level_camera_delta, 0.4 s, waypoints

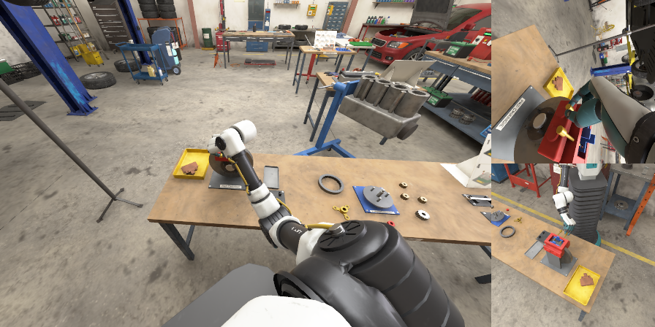R -108 484 540, 2 87 49, -100 -1 6, 2, tips 16 34 124, 16 56 125, 7 45 63, -10 42 56, -22 42 51. Base. Head -35 44. Camera 748, 0 71 71, 100 0 0

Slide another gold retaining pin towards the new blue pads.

R500500500501500500503t500497500i500503500m500499500r500499500l501500500 B500500500
